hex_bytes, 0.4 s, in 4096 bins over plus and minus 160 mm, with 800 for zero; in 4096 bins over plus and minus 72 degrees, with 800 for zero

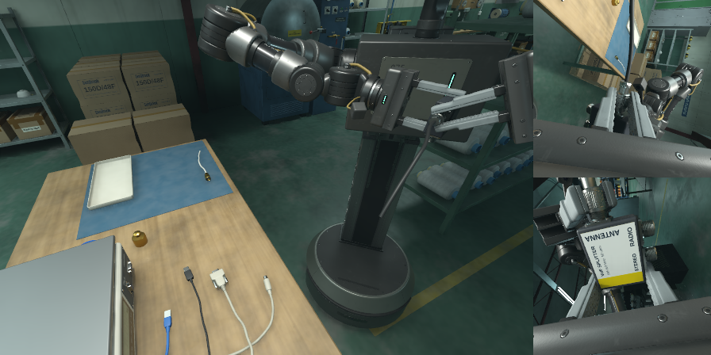R 322 172 438, 76 7 -65, -12 99 -4, 55. L 269 154 372, -78 45 43, -30 -87 39, 17. Camera 513, -2 57 82, 100 3 0

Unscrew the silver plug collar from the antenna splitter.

8018007FF80080080097E809821812C527F289DFF9
